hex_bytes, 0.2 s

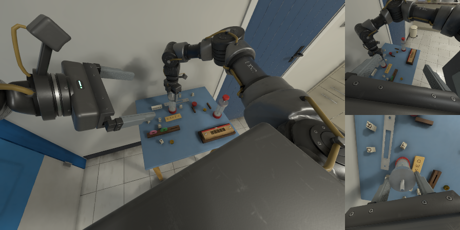R -1 540 554, 0 100 1, 67 1 -75, 59. L -80 184 196, 68 50 54, 48 25 -84, 110. Camera 683, 0 80 60, 100 0 0

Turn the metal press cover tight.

7FE7FC8057DF807DB98D0800800800800800800000
